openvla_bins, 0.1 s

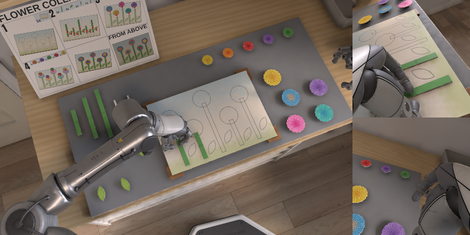R 472 -130 1021, -28 35 90, -16 -94 31, 40, tips 13 12 129, 16 89 130, 7 47 80, -11 44 72. L 1 86 1085, 7 57 82, -90 38 -19, 4, tips 17 -35 122, 19 -65 122, 7 -46 80, -11 -43 71. Base. Camera 1089, 0 -31 -95

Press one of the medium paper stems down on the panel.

128 128 128 128 128 128 99 128 128 128 128 128 128 128 128 128 128 128 128 128 127 125 128 128 128 13 128 128 128 128 128 128 128 128 128 128 128 128 128 128 128
